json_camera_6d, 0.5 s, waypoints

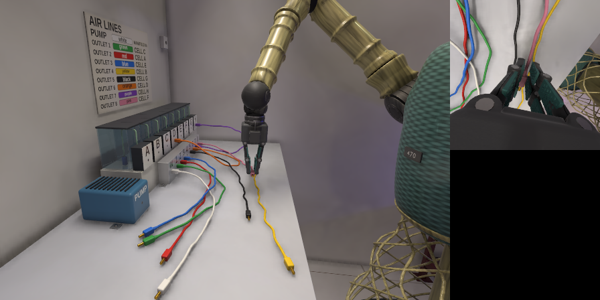R 91 56 837, -1 96 29, 100 3 -4, 13. Base. Camera 379, 1 -96 -29
{"arm": {"position": [0.091, 0.056, 0.837], "rotation": [0.049, -0.287, 0.957, 0.999, 0.027, -0.043], "gripper": 0.013}, "base": [0.000, 0.000, 0.000]}

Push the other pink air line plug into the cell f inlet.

{"arm": {"position": [0.040, -0.050, 0.919], "rotation": [0.534, -0.241, 0.810, 0.845, 0.160, -0.509], "gripper": 0.000}, "base": [0.000, 0.000, 0.000]}
